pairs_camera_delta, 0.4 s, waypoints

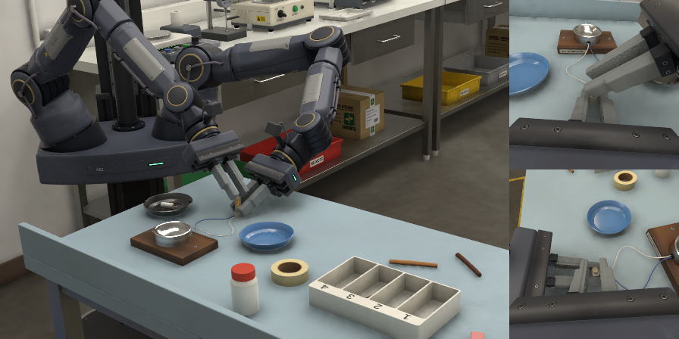R -34 42 1537, 50 81 -30, -77 26 -58, 16. L -27 74 1552, -66 67 -35, -63 -24 73, 16. Camera 627, -5 -94 -35

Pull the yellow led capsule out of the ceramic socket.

R: position x=+0 y=+8 z=+3 | L: position x=+0 y=+0 z=+0 rotation rx=-0.1 ry=+0.1 rz=-0.1 grip=-16
